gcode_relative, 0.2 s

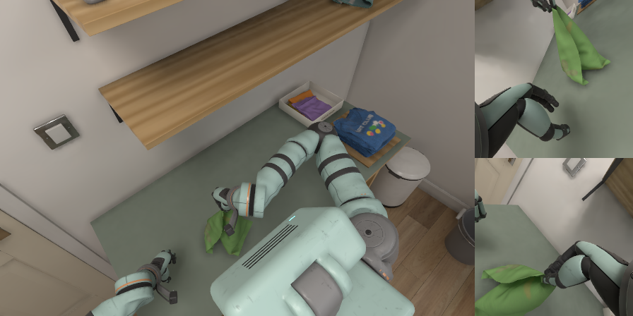R 418 -74 1006, 9 1 -100, 99 10 9, 0, tips 11 30 105, 16 39 104, 4 40 105. L 407 144 902, 0 0 -100, -74 67 0, 36, tips 13 -15 104, 18 -64 106, 3 -63 105. Base. Camera 63 92 1720, 52 -34 -78, -62 -78 -7

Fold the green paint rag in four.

T1 G91 G1 X-2.2 Y-13.2 Z-9.0 A0.1 B0.5 C2.8 S0.0
T2 G91 G1 X0.0 Y0.0 Z0.0 A0.0 B0.0 C0.0 S35.6
